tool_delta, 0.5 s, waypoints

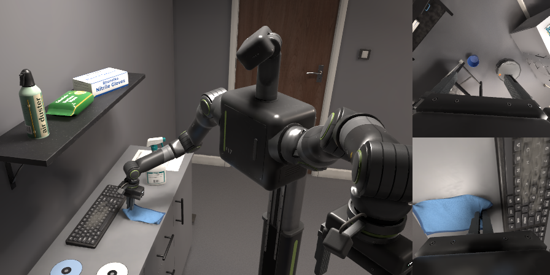R -340 1080 1425, -12 99 3, -95 -13 28, 5. L 222 441 384, 0 100 0, -57 0 82, 110. Camera 1920, 1 45 89, 100 -2 0

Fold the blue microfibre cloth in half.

R501498490495500500501 L500499501500500500500
